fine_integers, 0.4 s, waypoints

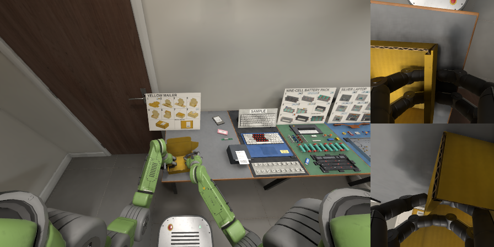R 496 -48 40, 73 8 -68, -27 94 -19, 4, tips 16 -12 132, 18 8 129, -18 5 130, -18 -5 130. L 447 105 3, 2 -13 -99, -14 98 -13, 6, tips 18 13 128, 18 -10 129, -18 -10 129, -18 12 128. Base. Camera 108 -1 814, 66 -1 -75, -1 -100 0
49619,-4775,4041,-4170,22876,-777,366,1643,-1192,13166,1842,774,12891,-1843,468,13027,-1842,-497,12984,44684,10531,346,-2166,31161,-2063,637,1849,1258,12792,1842,-979,12859,-1842,-1018,12889,-1842,1215,12804,0,0,0

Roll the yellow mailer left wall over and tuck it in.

49516,-4908,3280,-4177,23006,-779,0,1942,1113,10769,1042,-1425,11390,-1842,-2585,10482,-1842,2228,10601,44726,10545,320,-2164,31166,-2087,1222,1849,1543,12794,1842,-1400,12820,-1842,-1439,12850,-1842,1363,12801,-11,2,0
